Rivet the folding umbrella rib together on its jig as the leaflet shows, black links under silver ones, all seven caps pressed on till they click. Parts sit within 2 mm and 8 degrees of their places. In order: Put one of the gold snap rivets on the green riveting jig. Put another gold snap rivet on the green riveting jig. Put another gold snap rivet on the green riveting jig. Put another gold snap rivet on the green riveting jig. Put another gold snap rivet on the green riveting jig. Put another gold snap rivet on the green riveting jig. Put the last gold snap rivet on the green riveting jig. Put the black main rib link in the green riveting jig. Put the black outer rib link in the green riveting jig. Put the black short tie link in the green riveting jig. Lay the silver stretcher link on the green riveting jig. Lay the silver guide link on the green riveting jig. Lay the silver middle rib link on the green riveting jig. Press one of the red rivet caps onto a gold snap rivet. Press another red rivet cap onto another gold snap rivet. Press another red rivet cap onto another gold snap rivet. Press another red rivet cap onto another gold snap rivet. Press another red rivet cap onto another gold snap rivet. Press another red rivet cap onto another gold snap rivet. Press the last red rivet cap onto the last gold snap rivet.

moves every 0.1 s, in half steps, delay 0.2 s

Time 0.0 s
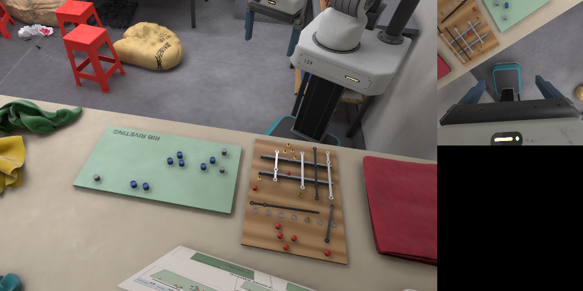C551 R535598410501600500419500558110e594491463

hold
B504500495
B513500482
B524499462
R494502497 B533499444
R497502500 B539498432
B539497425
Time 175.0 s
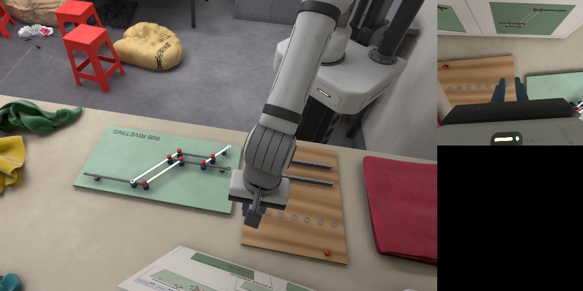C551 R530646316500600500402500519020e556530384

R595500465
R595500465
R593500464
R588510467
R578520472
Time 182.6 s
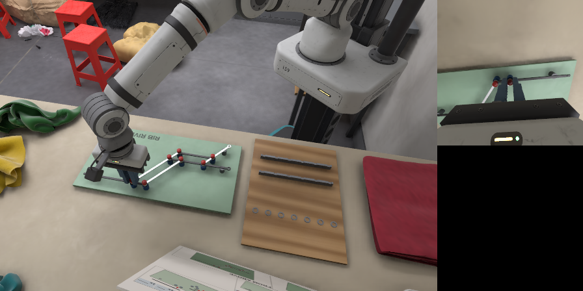C551 R449655344500600499402501519011e514558398

R501500501500500500510
R501498501500500500509
hold
hold
hold
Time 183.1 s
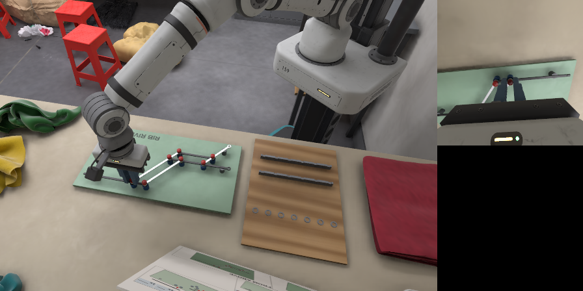C551 R449654344501600499402501519020e514557398

hold
R500484500
R500466500500500500540
R500444500500500500540
R501426501500500500540
R505414507500500500540
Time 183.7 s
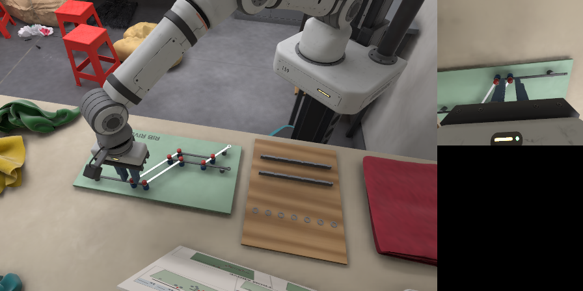C551 R449650344501600499402501519022e515553399

R509408514500500500540
R517410526500498500540
R528420540503498500540
R540448554501500501540
R546478562500500500539
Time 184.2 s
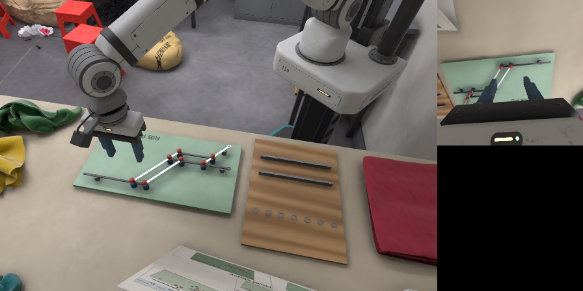C551 R452627348500600499402500519067e522536405

R542494558
R531498546
R519500529
R510500515
R505500507
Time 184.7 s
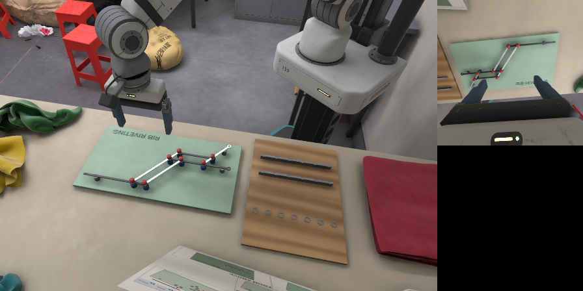C551 R463622363500600499402500519110e529522413

hold
hold
hold
hold
hold
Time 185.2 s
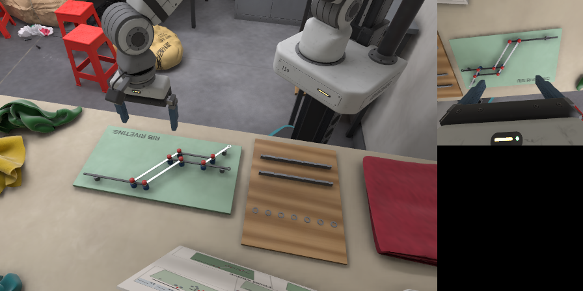C551 R463622363500600500402500519110e529521414

hold
hold
hold
hold
hold
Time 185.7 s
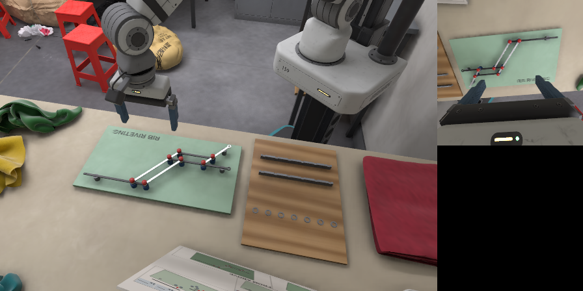C551 R463622363500600500402500519110e529521414

done
